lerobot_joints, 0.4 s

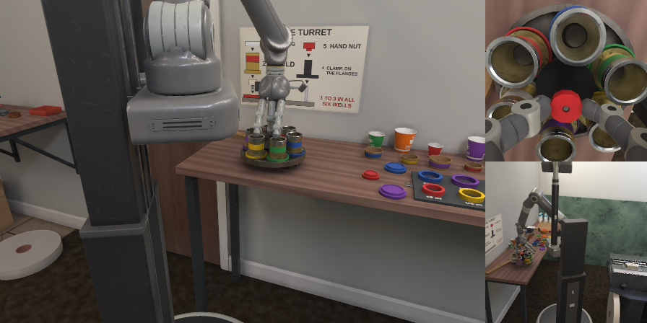R joints -85 39 -34 120 30 40 122, 315 380 127, -1 -1 -100, -35 -94 1, 29, tips 0 -27 175, 30 126 155, 0 25 177, -30 126 155. Torso joints 890. Base. Camera 115 -693 458, 8 92 -39, 100 -9 -1
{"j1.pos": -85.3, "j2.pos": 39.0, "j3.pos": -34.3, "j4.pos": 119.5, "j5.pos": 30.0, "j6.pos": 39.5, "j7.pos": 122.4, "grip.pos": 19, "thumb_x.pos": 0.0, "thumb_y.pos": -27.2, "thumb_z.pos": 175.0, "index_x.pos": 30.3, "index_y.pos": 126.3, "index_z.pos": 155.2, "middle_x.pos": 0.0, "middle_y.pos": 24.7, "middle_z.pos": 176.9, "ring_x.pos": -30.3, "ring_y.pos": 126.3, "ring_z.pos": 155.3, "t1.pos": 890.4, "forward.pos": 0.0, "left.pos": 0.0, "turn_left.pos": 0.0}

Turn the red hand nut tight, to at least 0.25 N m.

{"j1.pos": -89.7, "j2.pos": 41.1, "j3.pos": -40.0, "j4.pos": 119.6, "j5.pos": 35.3, "j6.pos": 42.6, "j7.pos": 139.3, "grip.pos": 9, "thumb_x.pos": 0.0, "thumb_y.pos": 3.3, "thumb_z.pos": 161.3, "index_x.pos": 30.3, "index_y.pos": 126.6, "index_z.pos": 154.9, "middle_x.pos": 0.0, "middle_y.pos": -20.1, "middle_z.pos": 153.1, "ring_x.pos": -30.3, "ring_y.pos": 126.7, "ring_z.pos": 154.9, "t1.pos": 890.4, "forward.pos": 0.0, "left.pos": 0.0, "turn_left.pos": 0.0}
